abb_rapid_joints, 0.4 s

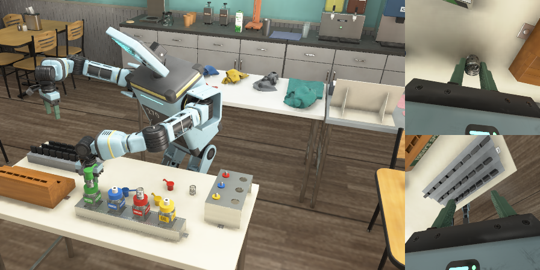R joints 137 48 -97 89 105 -100 41, 531 -302 252, 0 0 -100, 1 -100 0, 75. L joints 113 12 -102 70 -87 79 -95, 574 56 30, 0 0 -100, 45 -89 0, 29. Torso joints 427. Base. Camera 1230 1304 1049, -65 -58 -49, -68 74 3
T_ROB_R: MoveAbsJ [136.8,48.2,-97.0,89.3,104.6,-99.6,40.9], vmax, fine, tool0;
T_ROB_R: g_MoveTo 74.5;
T_ROB_L: MoveAbsJ [113.4,12.4,-101.7,70.5,-86.9,78.5,-95.3], vmax, fine, tool0;
T_ROB_L: g_MoveTo 29.0;
Set_torso [426.9];
Set_base [0.0,0.0,0.0];

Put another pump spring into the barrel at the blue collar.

T_ROB_R: MoveAbsJ [136.8,48.2,-97.0,89.4,104.6,-99.7,40.9], vmax, fine, tool0;
T_ROB_L: MoveAbsJ [115.5,13.7,-100.6,72.6,-85.9,80.5,-94.7], vmax, fine, tool0;
T_ROB_L: g_MoveTo 25.1;
Set_base [0.1,0.3,0.0];
